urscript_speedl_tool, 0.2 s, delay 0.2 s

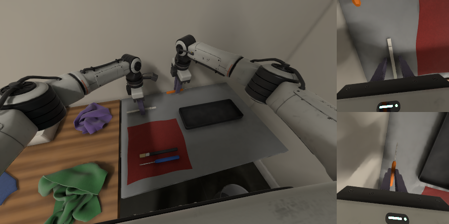R 48 439 534, -7 98 20, 30 21 -93, 13. L -141 490 432, 0 100 0, 25 0 -97, 42. Base. Head -9 50. Camera 1302, 0 77 64, 100 0 0

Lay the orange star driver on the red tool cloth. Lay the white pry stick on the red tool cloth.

speedl(in_tool([0.000, 0.000, 0.000, 0.00, 0.00, 0.00]), a=5) # right
rq_move(255) # right
speedl(in_tool([0.000, 0.000, -0.002, 0.00, 0.00, 0.00]), a=5) # left
rq_move(255) # left
set_base([0.000, 0.000, 0.00])
set_head([0.00, 0.00])
